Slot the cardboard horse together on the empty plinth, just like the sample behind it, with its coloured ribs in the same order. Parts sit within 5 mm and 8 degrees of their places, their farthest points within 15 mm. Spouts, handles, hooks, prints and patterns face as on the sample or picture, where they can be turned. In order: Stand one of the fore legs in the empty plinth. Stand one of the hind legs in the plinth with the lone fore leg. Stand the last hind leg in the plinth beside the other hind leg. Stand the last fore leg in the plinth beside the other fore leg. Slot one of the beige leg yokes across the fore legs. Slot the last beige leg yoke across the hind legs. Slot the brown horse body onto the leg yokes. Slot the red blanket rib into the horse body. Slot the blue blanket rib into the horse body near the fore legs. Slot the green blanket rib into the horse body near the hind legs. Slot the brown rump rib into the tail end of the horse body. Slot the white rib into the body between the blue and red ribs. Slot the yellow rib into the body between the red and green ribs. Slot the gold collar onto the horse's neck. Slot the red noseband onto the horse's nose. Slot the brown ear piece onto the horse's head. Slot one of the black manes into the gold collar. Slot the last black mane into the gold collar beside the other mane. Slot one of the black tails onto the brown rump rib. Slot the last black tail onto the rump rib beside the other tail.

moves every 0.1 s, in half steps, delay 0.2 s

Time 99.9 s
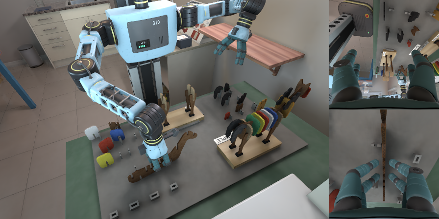C543 R485639329500600500550500413019t518483631i519518631m481518631r481483631e427575379 L570598439464591478553500415112t519566631i519434631m481434631r481566631e588565526

Rt500505500i500495500m500494500r500505500
Rt500505500i500495500
Rt500505500i500495500m500494500r500505500
R498498501t500501499i500498499m500497499r500502499
Rt500512494i500480490m500480489r500520490
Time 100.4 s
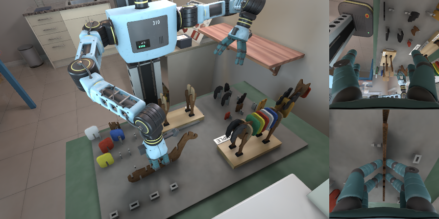C543 R485639329500600500550500413004t518491631i519511631m481509632r481490631e427575379 L570598439464591478553500415112t519566631i519434631m481434631r481566631e588565526

Rt500523485i500465475m500465474r500535475
Rt500530478i500457462m500457461r500543462
Ri500459463m500458462r500542463
Rt500528480r500541464
hold
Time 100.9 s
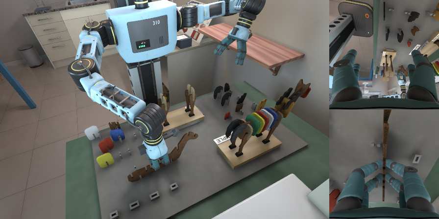C543 R485639329500600500550500413000t518493630i519508631m481507631r481492630e427575379 L570598439464591478553500415112t519566631i519434631m481434631r481566631e588565526

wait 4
R499482503
R499462503
R499432503e498464494
R497410505
R501392516500502500500
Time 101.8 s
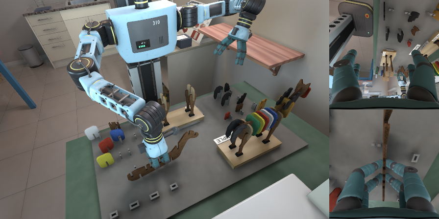C543 R485636329500600499550500413000t518493629i519508630m481507631r481492630e427575379 L570598439464591478553500415112t519566631i519434631m481434631r481566631e588565526

R509386533
R520392561
R532404588500504500500
R539416611
R544424625497506499500e492468501
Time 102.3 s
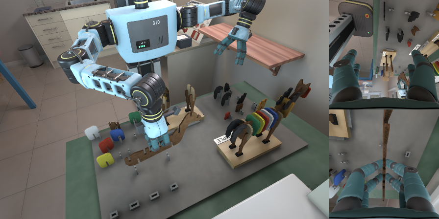C543 R488616335500600499549499413000t518493629i519508630m481507631r481492630e424566378 L570598439464591478553500415112t519566631i519434631m481434631r481566631e588565526

R546430632e501470502
R547432634500504500500t500527482e516468503
R548434636500504500500e525468504
R548434636500506500500
R548434636
